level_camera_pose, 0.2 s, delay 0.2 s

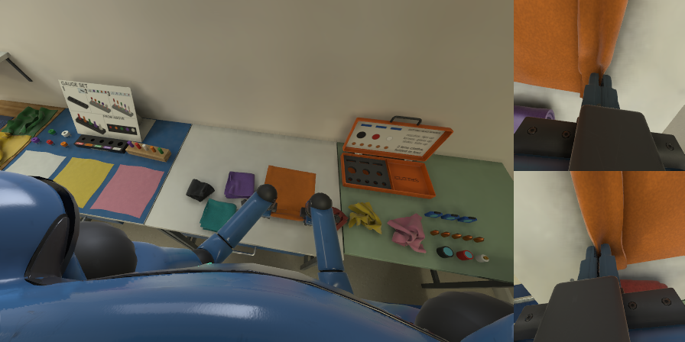R 228 863 276, 1 100 5, 17 -5 98, 7. L 40 863 309, 1 100 4, -18 4 -98, 4. Base. Head 10 58. Camera 1688, 0 85 53, 100 0 0
R557716319501600505517495598007 L510716327501600504482504402004 B500500500 E500500

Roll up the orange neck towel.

R557715316500600497517503598006 L509715325500600497482497402000 E501500
